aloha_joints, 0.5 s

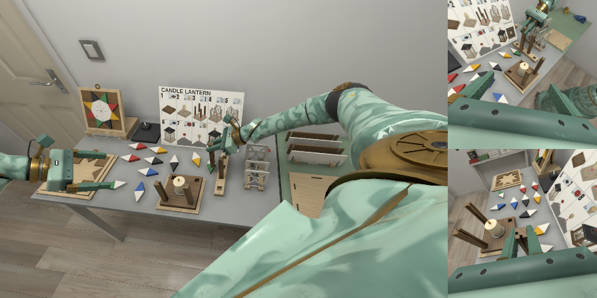R joints 62 59 -106 77 13 23 -136, 514 -311 982, 60 60 -53, 71 -71 0, 18. L joints 62 12 -53 38 -103 94 -119, 557 44 1085, -14 -80 -58, -98 17 -1, 110. Torso joints 510. Base. Head -38 49. Camera 84 -48 1545, 52 -40 -76, -61 -79 0
[1.088, 0.203, -0.934, 0.655, -1.802, 1.648, -2.079, 1.00, 1.087, 1.022, -1.855, 1.348, 0.231, 0.395, -2.375, 0.17, 0.510, 0.000, 0.000, 0.000, -0.661, 0.856]

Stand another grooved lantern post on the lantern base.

[1.088, 0.205, -0.933, 0.658, -1.802, 1.648, -2.077, 1.00, 1.113, 0.790, -1.822, 1.322, 0.346, 0.160, -2.302, 0.00, 0.510, 0.000, 0.000, 0.000, -0.659, 0.855]
